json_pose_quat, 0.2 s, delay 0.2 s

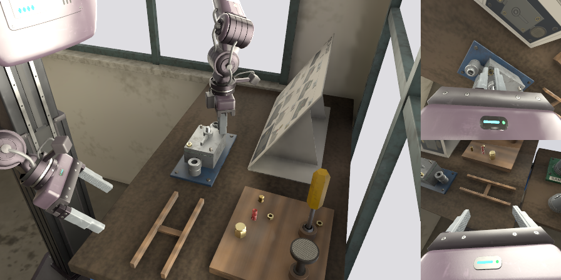R 328 -110 937, 52 44 -73, 64 -77 0, 98. L 342 311 896, 0 1 -100, 70 -72 0, 12. Base. Camera 788 -380 1463, -46 66 -60, 82 58 0
{"right": {"position": [0.328, -0.110, 0.937], "rotation": [0.126, -0.874, -0.319, -0.345], "gripper": 0.098}, "left": {"position": [0.342, 0.311, 0.896], "rotation": [0.002, -0.926, -0.377, -0.002], "gripper": 0.012}, "base": [0.000, 0.000, 0.000]}

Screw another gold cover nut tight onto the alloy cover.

{"right": {"position": [0.328, -0.111, 0.937], "rotation": [0.126, -0.874, -0.318, -0.345]}, "left": {"position": [0.341, 0.310, 0.895], "rotation": [0.001, -0.997, 0.082, -0.001], "gripper": 0.000}}
